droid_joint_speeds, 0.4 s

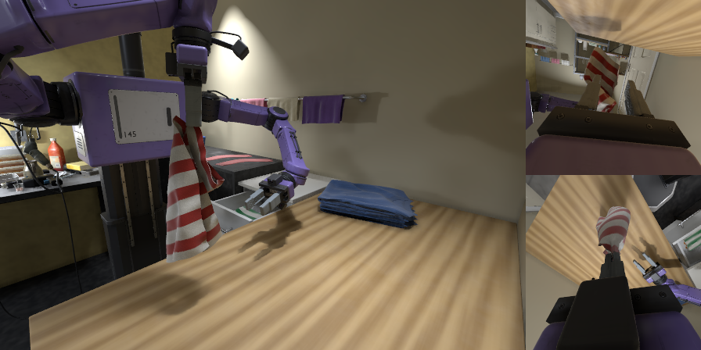R joints 104 22 103 90 -21 -142 -110, 474 -47 1213, -3 -4 -100, -85 53 0, 2. L joints 73 66 75 103 6 -50 -102, 468 131 978, 8 -96 -26, 100 8 0, 44. Torso joints 830. Base. Camera 900 -298 1230, -67 70 -26, 72 69 1

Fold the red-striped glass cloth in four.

[0.00, 0.00, 0.00, 0.00, 0.00, 0.00, 0.00, 0.99, 0.00, 0.00, 0.00, 0.00, 0.00, 0.00, 0.00, 0.53, 0.000, 0.000, 0.000, 0.000]
